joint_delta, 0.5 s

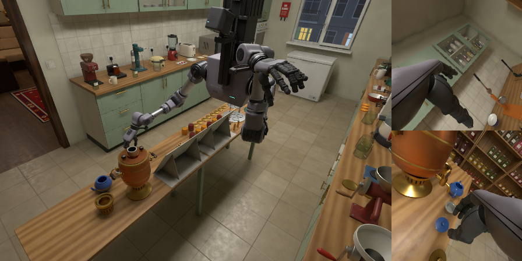R joints -4 35 89 39 -48 -4, 457 -483 161, 0 2 -100, 100 4 0, 34, tips 15 22 124, 23 71 125, 5 71 125, -11 40 66, -27 38 59. L joints 72 17 118 137 110 164, 511 433 867, 27 67 -69, -50 -51 -69, 96, tips 15 12 123, 26 -105 124, 5 -106 125, -16 -106 122, -40 -102 103. Torso joints 609. Base. Camera 1112 594 1117, -66 -51 -55, -63 77 4

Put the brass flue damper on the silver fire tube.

R478487354569632386501t500500500i500500500m500499500r500500500l500501499 L500500500499499500500 B500500500
